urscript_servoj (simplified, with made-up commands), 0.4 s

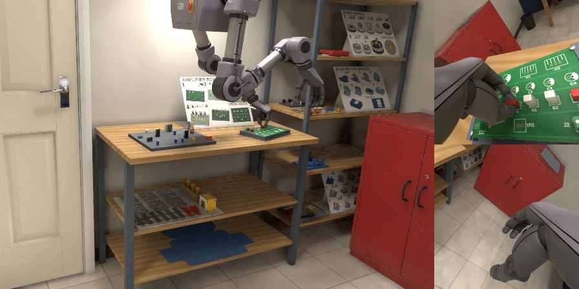R joints -15 3 140 0 -100 0, 314 -287 283, -21 -5 -98, 98 0 -21, 60, tips 15 9 125, 24 84 126, 5 84 125, -14 85 122, -36 84 110. L joints 22 10 53 49 -55 -70, 538 268 46, 4 -5 -100, -68 73 -7, 0, tips 15 -37 124, 21 -55 125, 5 -45 63, -12 -43 56, -28 -41 51. Torso joints 659. Base. Camera -836 -1557 564, 49 83 -27, 87 -50 6
right: servoj([-0.2614, 0.0502, 2.4420, -0.0057, -1.7445, -0.0002])
right: rq_move(96)
right: set_thumb([0.015, 0.009, 0.125])
right: set_index([0.024, 0.084, 0.126])
right: set_middle([0.005, 0.084, 0.125])
right: set_ring([-0.014, 0.085, 0.122])
right: set_little([-0.036, 0.084, 0.110])
left: servoj([0.3798, 0.1722, 0.9304, 0.8570, -0.9677, -1.2219])
left: rq_move(255)
left: set_thumb([0.015, -0.037, 0.124])
left: set_index([0.021, -0.055, 0.125])
left: set_middle([0.005, -0.045, 0.063])
left: set_ring([-0.012, -0.043, 0.056])
left: set_little([-0.028, -0.041, 0.051])
set_torso([0.659])
set_base([0.000, 0.000, 0.0000])

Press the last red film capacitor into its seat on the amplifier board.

right: servoj([-0.2608, 0.0462, 2.4431, -0.0080, -1.7455, -0.0028])
right: rq_move(95)
right: set_ring([-0.015, 0.086, 0.122])
left: servoj([0.3836, 0.1715, 0.9170, 0.8567, -0.9644, -1.2268])
left: set_thumb([0.020, -0.056, 0.117])
left: set_index([0.019, -0.036, 0.116])
set_base([0.000, 0.000, 0.0002])
